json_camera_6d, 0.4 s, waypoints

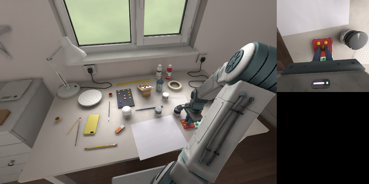R 307 185 762, 0 74 67, -19 -66 73, 14. Base. Head -11 42. Camera 1422, 0 -74 -67
{"arm": {"position": [0.307, 0.185, 0.762], "rotation": [-0.982, 0.126, -0.139, -0.187, -0.662, 0.725], "gripper": 0.014}, "base": [0.000, 0.000, 0.000], "head": [-0.197, 0.740]}

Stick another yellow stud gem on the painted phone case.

{"arm": {"position": [0.307, 0.182, 0.760], "rotation": [-0.981, 0.129, -0.143, -0.192, -0.661, 0.725], "gripper": 0.014}, "base": [-0.001, 0.000, 0.000], "head": [-0.197, 0.740]}
